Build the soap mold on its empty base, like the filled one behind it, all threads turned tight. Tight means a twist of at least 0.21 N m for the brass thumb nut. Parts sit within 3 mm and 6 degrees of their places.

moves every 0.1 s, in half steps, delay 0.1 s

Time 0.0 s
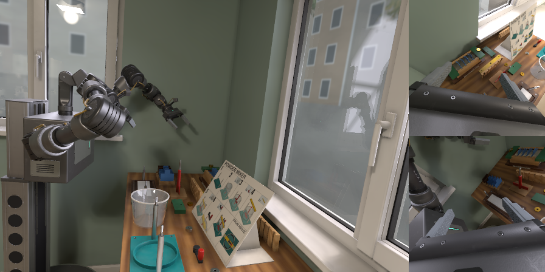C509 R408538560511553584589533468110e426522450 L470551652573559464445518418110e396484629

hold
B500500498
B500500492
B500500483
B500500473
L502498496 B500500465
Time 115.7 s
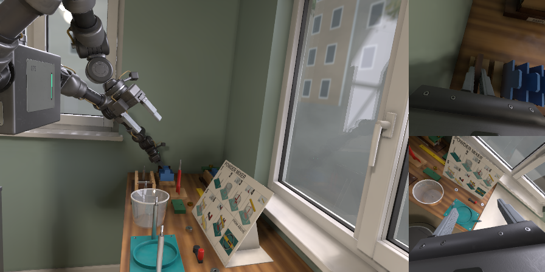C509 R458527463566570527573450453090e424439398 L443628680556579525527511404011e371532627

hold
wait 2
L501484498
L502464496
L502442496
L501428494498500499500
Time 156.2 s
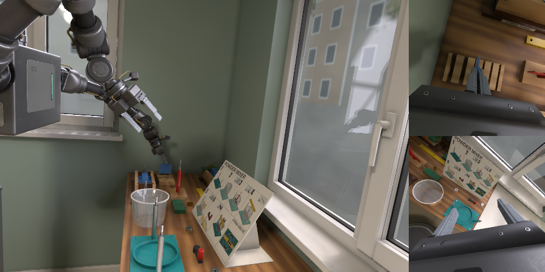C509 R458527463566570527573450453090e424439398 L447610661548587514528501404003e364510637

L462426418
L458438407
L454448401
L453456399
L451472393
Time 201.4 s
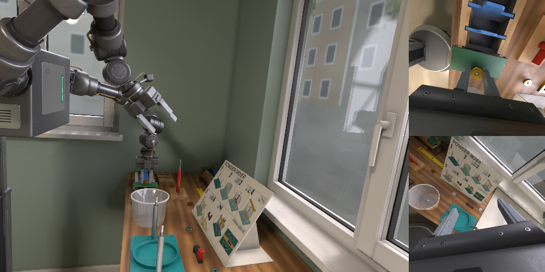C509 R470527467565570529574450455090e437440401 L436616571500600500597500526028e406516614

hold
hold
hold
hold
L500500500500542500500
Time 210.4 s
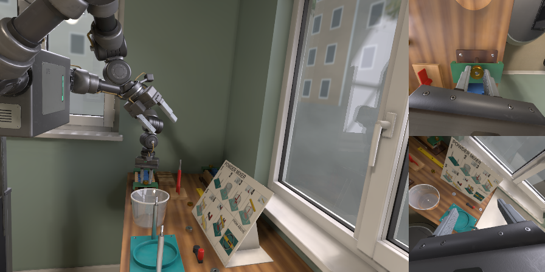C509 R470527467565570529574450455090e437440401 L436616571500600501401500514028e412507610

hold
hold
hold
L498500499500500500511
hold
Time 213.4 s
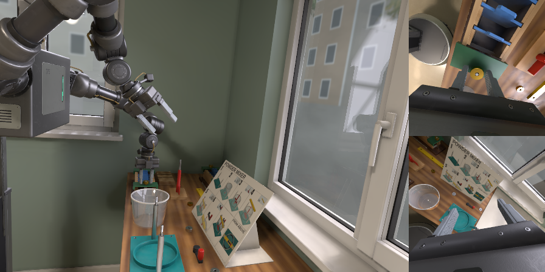C509 R470527467565570529574450455090e437440401 L436616571500600499580500560039e403523615

L500500500500392500500e501502498
L500498500500414500500e508488497
L500500500500456500500
hold
hold
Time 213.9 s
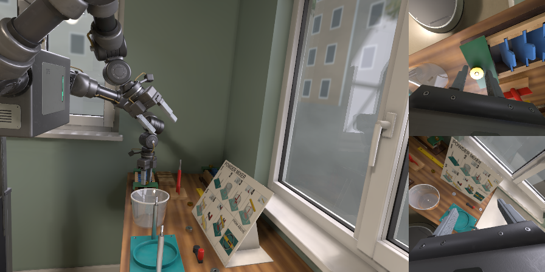C509 R470527467565570529574450455090e437440401 L436616571501600500533500594039e403522615

L500498500500500500485
hold
hold
hold
L500500500500524500500
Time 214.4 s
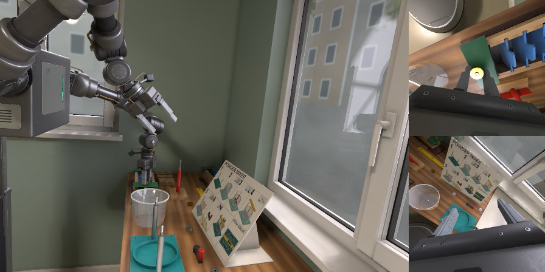C509 R470527467565570529574450455090e437440401 L436616571501600500533500594028e403522615

L500500500500566500494
L500500500500598500500
L500500500500608500500e511482496
L500500500500608500500
L500500500500608500500
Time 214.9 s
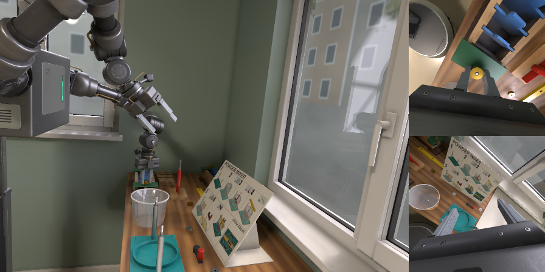C509 R470527467565570529574450455090e437440401 L436616571500600499590500543028e405518615

L500500500500608500500
L500500500500610500500e511482494
L500500500500610500500
L500500500501610498500
L500500500501608498500
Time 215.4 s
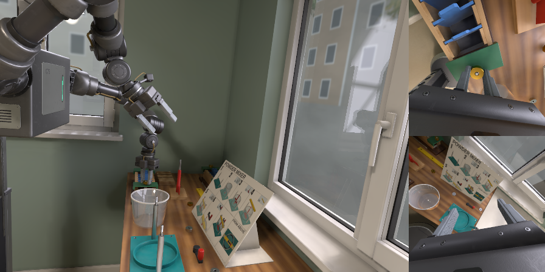C509 R470527467565570529574450455090e437440401 L436616571500600499586500449028e407515614

L500500500500610500500e511478494
L500500500500610500500
L500500500500610500500
L500500500500610500500
L500500500500610500500
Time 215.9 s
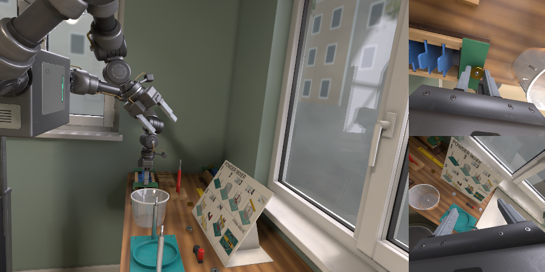C509 R470527467565570529574450455090e437440401 L436616571499600500505500400028e410510612

L500500500500610500500e510482493
L500500500500608500500e507490494
L500500500500610500500
L500500500498610499500
L500500500498610499500e497504503
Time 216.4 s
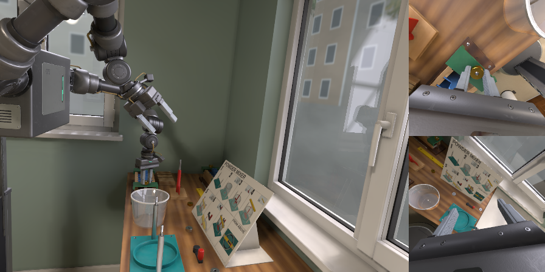C509 R470527467565570529574450455090e437440401 L436616571499600500420500440028e412507610

L500500500501610498500
L500500500501610498500e497504503
L500500500500610500500e497506503
L500500500500586500500
L500500500500544500500
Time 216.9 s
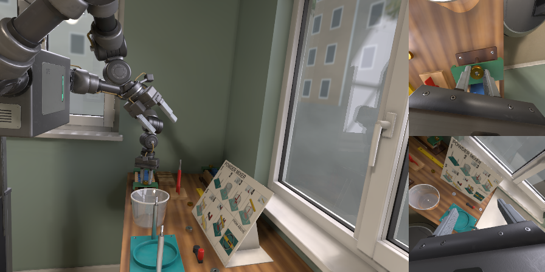C509 R470527467565570529574450455090e437440401 L436616571500600501404500529028e411508611

L500500500500512500500
hold
hold
L500500500500500500511
hold
hold
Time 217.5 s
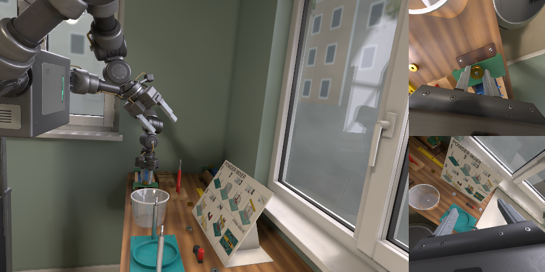C509 R470527467565570529574450455090e437440401 L436616571500600501406500534036e411508611

hold
L498500499500476500500
L498500499500434500500
L500500500500404500500
L499500502500392500500
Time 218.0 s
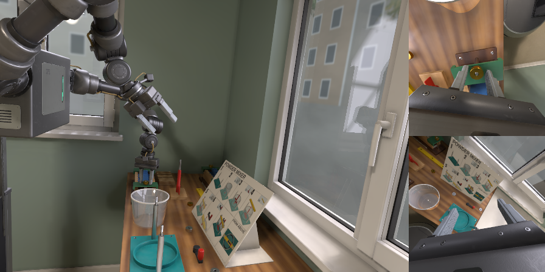C509 R470527467565570529574450455090e437440401 L436616571500600500400500495039e410510612

L500500500500390500500
L500500500500390500500e490514507
L500500500500390500500
L500500500500390500500
L500500500500392500500
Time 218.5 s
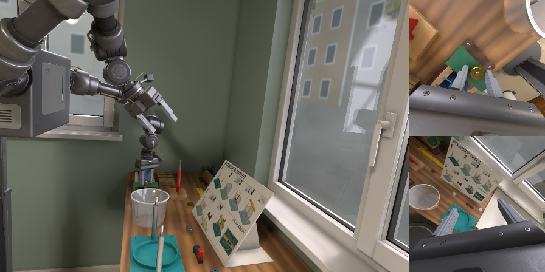C509 R470527467565570529574450455090e437440401 L436616571500600500449500414039e407515613

L500500500500392500500e495512502
L498500499500392500500
L498500499500390500500
L498500499500392500500
L500500500500390500500
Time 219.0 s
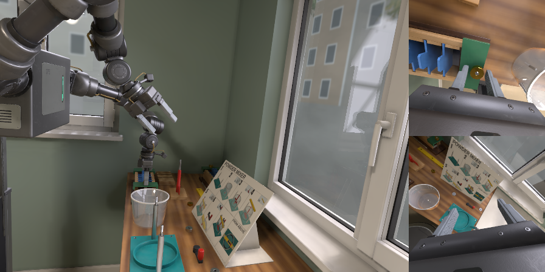C509 R470527467565570529574450455090e437440401 L436616571500600500543500410039e405519615

L500500500500390500500
L502500501500392500500e496510500
L500500500499390502500
L500498500500390500500
L500500500500390500500
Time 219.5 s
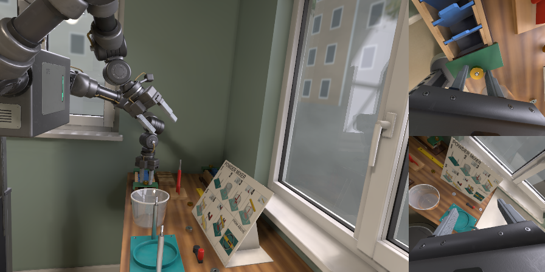C509 R470527467565570529574450455090e437440401 L436616571500600500599500486039e403523615

L500500500500392500500e500500500
L500500500500392500500e504492500
L501500498500392500500
L500500500499390502500e500500500
L500500500499390502500e503494499
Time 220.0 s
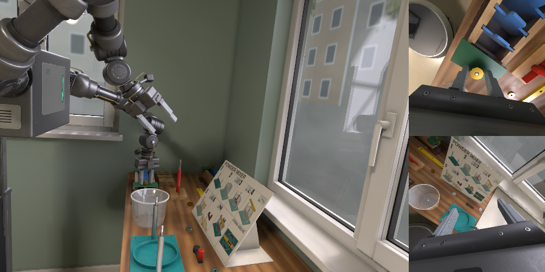C509 R470527467565570529574450455090e437440401 L436616571500600500567500574039e403523615

L500498500500414500500
L498500499500456500500
hold
L500500500
L500500500500502500485
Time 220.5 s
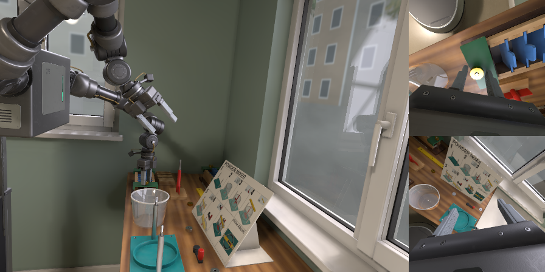C509 R470527467565570529574450455090e437440401 L436616571500600500533500594039e403523615

hold
hold
hold
hold
hold
L500498500500522500494
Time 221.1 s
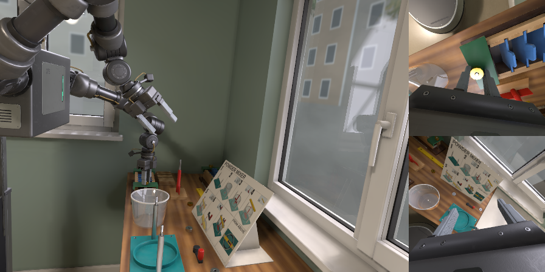C509 R470527467565570529574450455090e437440401 L436616571500600500534500594028e403523615

L500500500500564500500
L500500500500596500500e509482500
L500500500500608500500
L500500500501610498500
L500500500501608498500
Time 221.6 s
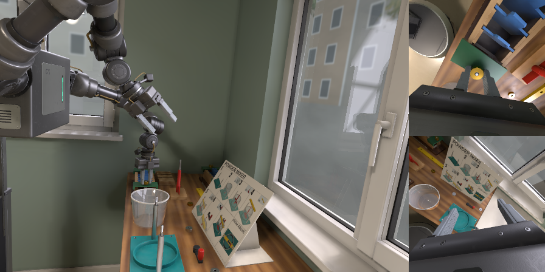C509 R470527467565570529574450455090e437440401 L436616571500600500590500543028e404520615

L500500500500610500500e507482499
L500500500500610500500
L500500500500608500500
L500500500500610500500e511482494
L500500500500610500500
